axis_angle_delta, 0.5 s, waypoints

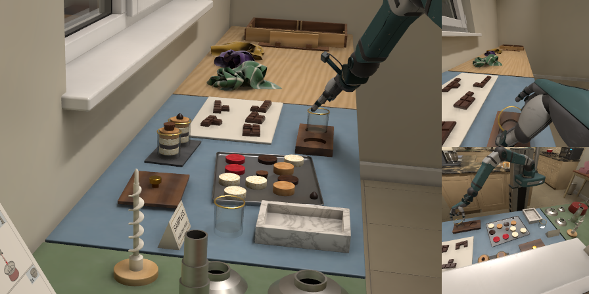R 249 -750 885, 54 -28 -80, -46 -89 0, 51, tips 15 2 125, 14 92 126, 6 44 74. Camera 643 1232 1439, -6 -94 -33, -100 5 4

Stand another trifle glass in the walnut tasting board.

position: 8.3 18.5 0.9; rotation: 0.06 0.13 0.99 12.1; gripper: 5.2; thumb: 0.0 -0.1 0.0; index: 0.1 0.0 0.0; middle: 0.0 0.0 0.0
